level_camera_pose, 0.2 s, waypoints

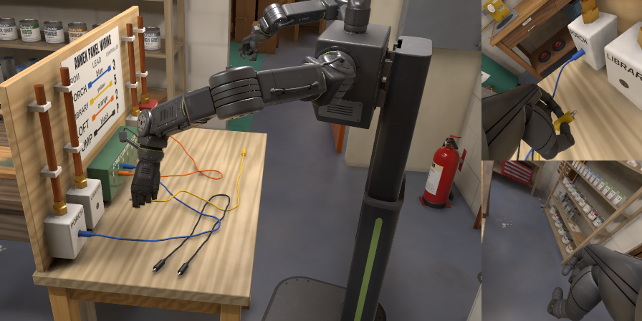R 45 492 1707, -9 99 -8, -64 0 77, 12, tips 14 22 90, 14 57 92, 5 36 62, -8 33 56, -18 33 50. L -226 652 969, -10 97 23, 7 -22 97, 2, tips 15 -28 90, 15 -48 92, 6 -38 53, -8 -36 48, -18 -35 43. Base. Camera 735, 2 47 88, 100 -4 0
R511623677491599492436500577012t500500500i500500500m500500500r500500500l500500500 L444663492490597523507478597002t500500500i500500500m500500500r500500500l500500500 B500500500

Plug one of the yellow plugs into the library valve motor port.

Ri500501500 L443663491489597522505479598000t502481489i504519487m500500501
